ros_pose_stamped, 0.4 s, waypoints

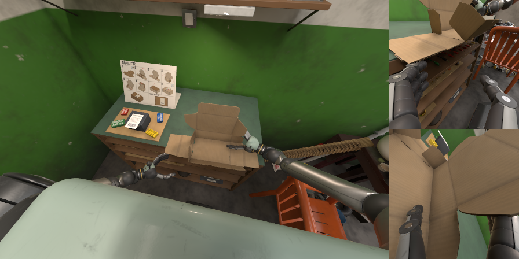R 576 -127 879, 44 88 -15, 50 -10 86, 126, tips 0 -73 146, 23 74 147, 0 74 147, -23 74 147. L 367 220 771, 58 -77 -26, -80 -60 -2, 105, tips 0 62 145, 23 -60 147, 0 -60 147, -23 -60 147. Base. Head 11 54. Camera 122 15 1532, 57 12 -81, 20 -98 0
right_pose: {position: {x: 0.5763, y: -0.1269, z: 0.8786}, orientation: {x: -0.358, y: -0.670, z: -0.650, w: 0.019}}
right_gripper: {position: 0.1261}
right_thumb: {thumb_x: 0.0000, thumb_y: -0.0734, thumb_z: 0.1461}
right_index: {index_x: 0.0230, index_y: 0.0736, index_z: 0.1465}
right_middle: {middle_x: 0.0000, middle_y: 0.0737, middle_z: 0.1467}
right_ring: {ring_x: -0.0230, ring_y: 0.0738, ring_z: 0.1467}
left_pose: {position: {x: 0.3670, y: 0.2199, z: 0.7707}, orientation: {x: 0.707, y: -0.363, z: 0.545, w: 0.266}}
left_gripper: {position: 0.1045}
left_thumb: {thumb_x: 0.0000, thumb_y: 0.0618, thumb_z: 0.1453}
left_index: {index_x: 0.0230, index_y: -0.0604, index_z: 0.1466}
left_middle: {middle_x: 0.0000, middle_y: -0.0605, middle_z: 0.1469}
left_ring: {ring_x: -0.0230, ring_y: -0.0604, ring_z: 0.1469}
base: {forward: 0.0000, left: 0.0000, turn_left: 0.000}
head: {pan: 0.200, tilt: 0.949}

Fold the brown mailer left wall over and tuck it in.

right_pose: {position: {x: 0.5736, y: -0.1280, z: 0.8684}, orientation: {x: -0.357, y: -0.677, z: -0.644, w: 0.013}}
right_thumb: {thumb_x: 0.0000, thumb_y: -0.0943, thumb_z: 0.1341}
right_index: {index_x: 0.0230, index_y: 0.0734, index_z: 0.1475}
right_middle: {middle_x: 0.0000, middle_y: 0.0736, middle_z: 0.1468}
right_ring: {ring_x: -0.0230, ring_y: 0.0736, ring_z: 0.1468}
left_pose: {position: {x: 0.3743, y: 0.2122, z: 0.8237}, orientation: {x: 0.665, y: -0.435, z: 0.566, w: 0.219}}
left_gripper: {position: 0.1154}
left_thumb: {thumb_x: 0.0000, thumb_y: 0.0679, thumb_z: 0.1453}
left_index: {index_x: 0.0230, index_y: -0.0677, index_z: 0.1466}
left_middle: {middle_x: 0.0000, middle_y: -0.0669, middle_z: 0.1469}
left_ring: {ring_x: -0.0230, ring_y: -0.0664, ring_z: 0.1469}
